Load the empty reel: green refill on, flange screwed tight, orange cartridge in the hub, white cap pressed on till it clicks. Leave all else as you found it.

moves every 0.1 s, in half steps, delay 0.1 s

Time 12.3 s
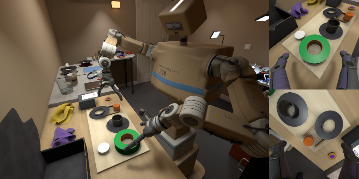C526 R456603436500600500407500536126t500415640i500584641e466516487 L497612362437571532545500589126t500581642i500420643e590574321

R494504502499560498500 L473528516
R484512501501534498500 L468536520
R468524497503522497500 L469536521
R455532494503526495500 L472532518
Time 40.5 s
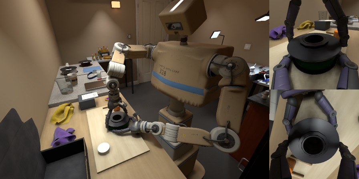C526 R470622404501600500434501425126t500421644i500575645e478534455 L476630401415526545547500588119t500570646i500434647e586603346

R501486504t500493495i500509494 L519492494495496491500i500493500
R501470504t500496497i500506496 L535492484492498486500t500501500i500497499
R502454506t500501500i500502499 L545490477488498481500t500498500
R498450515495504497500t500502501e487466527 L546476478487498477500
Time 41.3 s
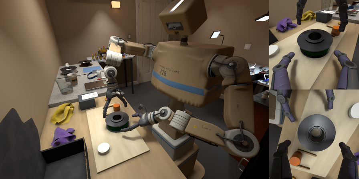C526 R469610411505599491427497431126t500427645i500578644e471525467 L489620395421549537543499591109t500563646i500437647e589595335

R488502574474518482500t500503500i500490501 L479450456494492487500t500495500i500511500e452440472
R489504572474516482500t500503500i500487500 L467482435494492487500t500495500i500511500e465454481
R489502572474518481500t500507500i500488500 L458504418494492487500t500495500i500511500e475462486
R488504574474518481500t500510500i500488500 L453516408494492487500t500493500i500504500
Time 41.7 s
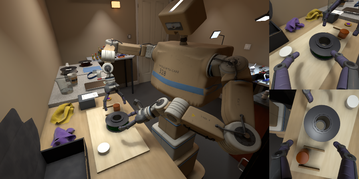C526 R466611425515594471419495442114t500432646i500562647e460531495 L484613384424558531537500593088t500555646i500451647e581583329

R488502572474518481500t500509500i500488500 L453518408495492489500t500492500i500505500
R486504573474518481500t500508500i500488500 L453520409495492489500t500492500
R488504572472518483500t500507500i500488500 L458518418495492489500t500499500i500508499
R488504568475516484500t500507500i500495500 L470512438496494493500t500488499i500525496
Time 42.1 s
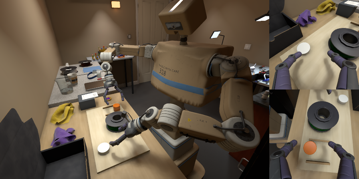C526 R463612440522584451411497454087t500444646i500547646e461539524 L474617364428565525532500595073t500546646i500456647e577578328

R491504563477514484500t500508500i500495500 L482508459496496495500t500499500i500499500
R494502550482512487500t500509500i500496500 L491502477t500501500i500495501
R497500532487508491500t500509500 Lt500503500i500488501
R500500515t500501500i500494500
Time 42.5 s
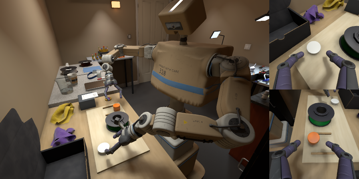C526 R461612451524573436407499464070t500454646i500541646e469545543 L470619357430568522530500595066t500544646i500461647e573575328

Rt500511499i500477496 Li500497500
Rt500501500i500498500
Rt500502500i500506501
hold
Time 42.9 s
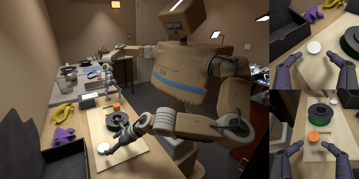C526 R461613452525572435407500464054t500460646i500530646e471546545 L470619357430568522530500595069t500543646i500458647e573575328

hold
R502496499
hold
R505500494
R509508487
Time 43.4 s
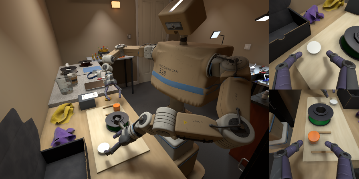C526 R460613452525572435407500464063t500460646i500539647e470546545 L470619357430568522530500595069t500543646i500457647e573575328

R512520478
R515528471
R514530469
R514528469
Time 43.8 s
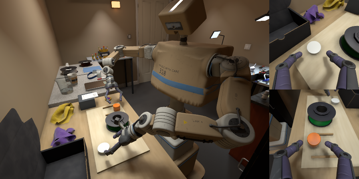C526 R463618447525572435407500464063t500460646i500539647e468548542 L470619357430568522530500595069t500543646i500457647e573575328

R512522476e486504475
R508514485e491504482
R504504493e495502489
hold
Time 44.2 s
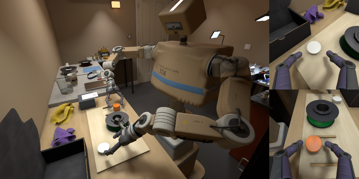C526 R464622443525572435407500464063t500460646i500539647e466549537 L470619357430568522530500595069t500543646i500457647e573575328

hold
hold
Rt500505500i500495500 L502498499
hold
Rt500505500i500495500
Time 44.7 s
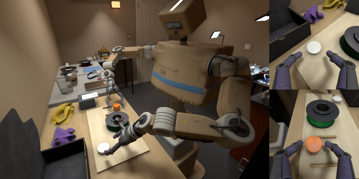C526 R464622443525572435407500464061t500461646i500538647e466550537 L470619357430568522530500595069t500543646i500457647e573575328

Rt500505500i500495500
Rt500505500i500495500
Rt500505500i500494500
Rt500505500i500494500
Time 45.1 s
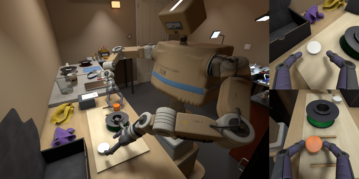C526 R464622443525572435407500464048t500467646i500532647e466550537 L470619357430568522530500595069t500543646i500457647e573575328

Rt500504499i500494499
Rt500510497i500484495
Rt500517495i500475492
R504498499500498500500t500518495i500473491
Rt500519494
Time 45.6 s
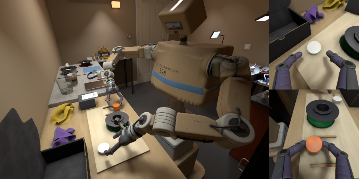C526 R464622443525572435407500464043t500470646i500529646e466550537 L470619357430568522530500595069t500543646i500457647e573575328

hold
R502496501i500473491
hold
R502490499500502500500
R502480499
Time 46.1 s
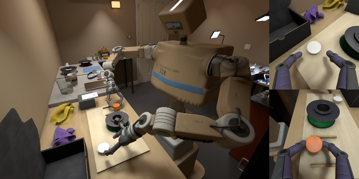C526 R464622443525572435407500463043t500470646i500529646e466550537 L470619357430568522530500595069t500543646i500457647e573575328

R503462497500504500500
R503442497500506500500
R505434490500508500500
R507436479500510500500
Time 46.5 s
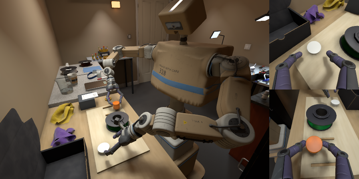C526 R464615442524572435406500466043t500470646i500529646e467547539 L470619357430568522530500595069t500543646i500457647e573575328

R509454458500510500500
R514472432500508500500
R516488412500508500500e463494423
R517498401500510500500e466502410
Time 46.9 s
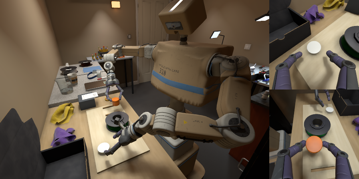C526 R466606434519572433404500473043t500470646i500529646e464544534 L470619357430568522530500595069t500543646i500457647e573575328

R517500401500510500500e474540410
R519500407499510502500e485578411
R517502422498508501500e494580423
R511500445500506500500e501558437
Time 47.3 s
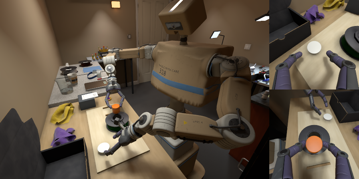C526 R469606414515572432402500479043t500470646i500529646e459552516 L470619356430568522530500595069t500543646i500457647e572575328

R508498469
hold
hold
hold
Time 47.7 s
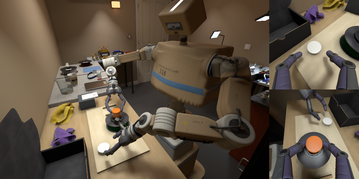C526 R470607405513572432402501481042t500470646i500529646e459559507 L470619356430568522530500595069t500543646i500457647e573575328

hold
R502498499
hold
R504496499
hold
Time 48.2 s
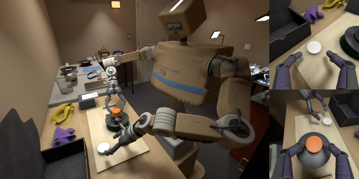C526 R470607405513572432402500481042t500470646i500529646e459559507 L470619356430568522530500595069t500543646i500457647e573575328

hold
R502498501
L501498502
R501504502498502501500 L495504504
R501508504 L485512506
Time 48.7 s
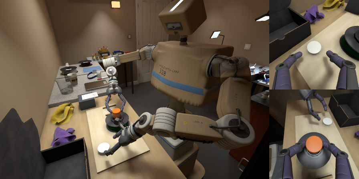C526 R470607405513572432402500482042t500470646i500529646e459559507 L469619357430568522530500595069t500543646i500457647e572575328

R501512504 L476522511
R503514503 L468528511
R502518501 L468528511
R502522501 L474524510
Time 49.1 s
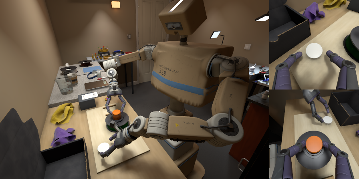C526 R470610406512572431402500482042t500470646i500529646e460561508 L463625358430568522530500595069t500543646i500457647e568577332

R502522501 L484514509
R502520501 L491506507t500495500i500505500
R502512499
Rt500514496i500479494 L502500499t500495500i500505500
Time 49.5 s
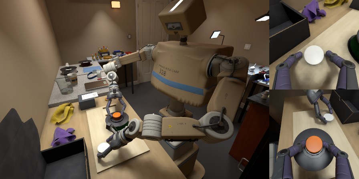C526 R470615406512572431402500482042t500470646i500529646e461564508 L460628360430568522530500595065t500541646i500459647e564578336

Rt500505499i500493499 Lt500495500i500505500
R502498501t500499500i500501500 Lt500495500i500505500
Rt500497500i500503500 L502496501t500495500i500505500
Rt500495500i500504500 Lt500499500i500501500
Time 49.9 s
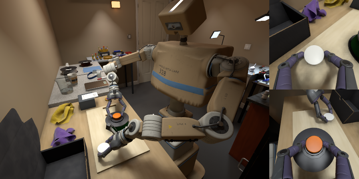C526 R470616406512572431402500482046t500469646i500531647e461565508 L460628360430568522530500595054t500535646i500465647e564578336

Rt500494500i500506500 Lt500494499i500510498
Rt500496500i500504500 Lt500487497i500520495
Lt500481495i500527492
Li500526493
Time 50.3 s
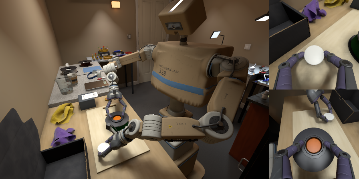C526 R470616406512572431402500482057t500463646i500536647e461565508 L460628360430568522530500595051t500534646i500467646e564578336

Lt500481495i500527493
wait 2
R502492506 L503484503
R499484513t500505500i500495500 L504470507500504500500e494480493
R493474525498502499500 L506448513500510500500
R479468537498506499500t500505500i500495500 L509432518500514500500
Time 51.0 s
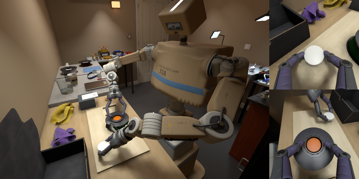C526 R470615407512572431402500482055t500464646i500536647e461564509 L460626360430568523531500595050t500534646i500467646e564576335

R464462548494512500500t500505500i500495500 L511430532500516500500
R450462552492516500500t500505500i500495500 L514442548500516500500
R445464553490520501500t500505500i500495500 L520460571500516500500
R446466551489520499500t500505500i500494500 L526478590502516499500
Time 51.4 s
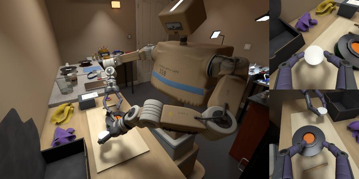C526 R462608416507569428400500490042t500471646i500529647e462561521 L462613367432567530541501591050t500534646i500467646e562570333

R457474539494514500500t500505500i500494500 L531490601502516499500
R470482525496510499500t500505500i500494500 L532496605500518500500e481506522
R487490512t500505500i500494500 L530496597500516500500
Rt500504500i500494500 L529496594500516500500
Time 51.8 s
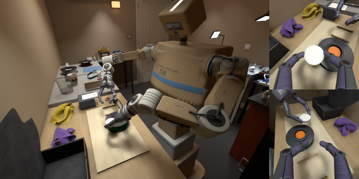C526 R453603423500565424400500500031t500476646i500523647e464559531 L466610384436567536549500587050t500534646i500467646e559572337

Rt500504500i500494500 L523498572502512499500
Rt500504500i500494500 L516498547500508500500
Rt500504500i500494500 L511498524
Rt500504500i500494499
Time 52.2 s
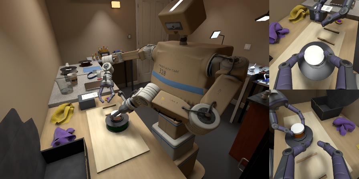C526 R452602425499564423400501502017t500482646i500516647e465559531 L471610403440568543558500581050t500534646i500467646e556574341

R504496499t500504500i500494499
Rt500504500i500495500
Rt500504500i500496500
Rt500505500i500496500 L502496499
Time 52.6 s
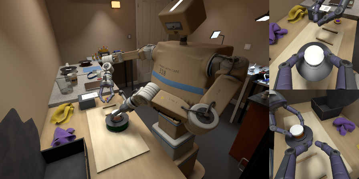C526 R452602424499564424400500502005t500487646i500509646e465559531 L471610404440568543559500581050t500534646i500467646e556574342

R504496499t500504500i500496500
Rt500505500
Rt500502499i500497499
Rt500508497i500488495
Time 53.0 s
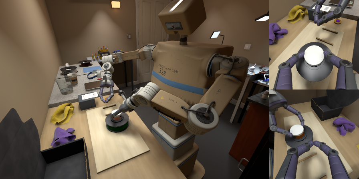C526 R452602424499564424400500502000t500492646i500506647e465559531 L471610404440568543559500581050t500534646i500467646e555574342

Rt500504498i500493497
hold
L504502499502500499500
Rt500503499i500495498 L502510499
L502516499
L502516499
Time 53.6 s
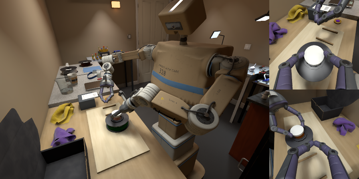C526 R452602424499564424400500502000t500492646i500505647e465559531 L471611404440567543559500581050t500534646i500467646e556574342

Rt500503498 L504514499
L504512499
L504508499
L502506499
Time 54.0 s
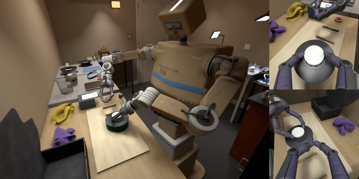C526 R452602424499564424400500502000t500492646i500505647e465559531 L471615404440567544559499581050t500534646i500467646e557577342

Rt500503499i500496498 Lt500490498i500514497
Lt500501500i500501500
L504498499t500502500i500498500
Lt500504500i500496500
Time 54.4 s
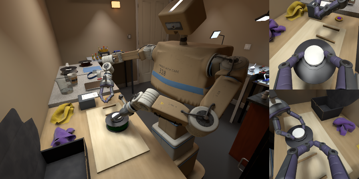C526 R452602424499564424400500502000t500492646i500505647e465559531 L471616404440567543559500581052t500535646i500466646e557577342

Rt500502499 Lt500505500i500494500
hold
hold
Li500499500
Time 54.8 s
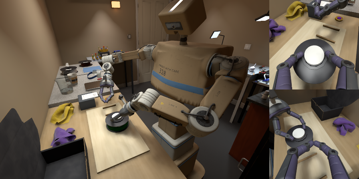C526 R452602424499564424400500502000t500492646i500505647e465559531 L471616404440567543559500581063t500540646i500461646e557577342

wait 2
L508492498
R505498496 L514486492
R513502488502498501500 L524476481501500502500
R524506476504494501500 L530468468
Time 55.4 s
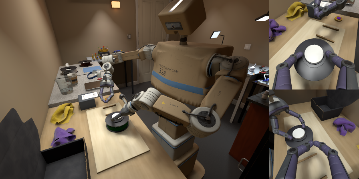C526 R452602424499564423400500502000t500492646i500505647e465559531 L472615403440567543559500581064t500541646i500460646e558577341

R542514457507486502500 L539462455502498501500
R554522443511482501500 L544462444e540480451
R563524436513480501500 L546460437501498502500e546476449
R561522439511482501500 L547460432501498502500e551482454
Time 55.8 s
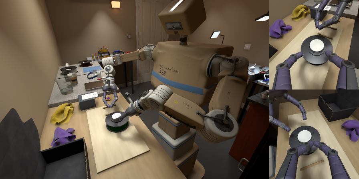C526 R461606415506569428400500491000t500492646i500505647e462561521 L481608393439566543557500582064t500541646i500460646e565575333

R548518451509486502500 L548460434501498502500e552496464
R534512467507490502500 L545464439502498501500e547506476
R518504484 L533472455501498502500e535508486
Ri500497498 L523482471e523504491
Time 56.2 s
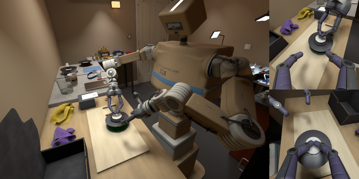C526 R470610405512573433402500482000t500492646i500505647e460562507 L490600380437565543556500583064t500541646i500460646e576573326

L511490487500500500500e509502495
hold
hold
hold
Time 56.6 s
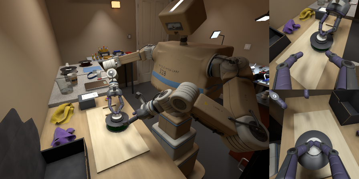C526 R470611405512573433402500482000t500492646i500505646e460562506 L491599377436564542556500583064t500541646i500460646e579574324

hold
hold
R501498504
L501498504
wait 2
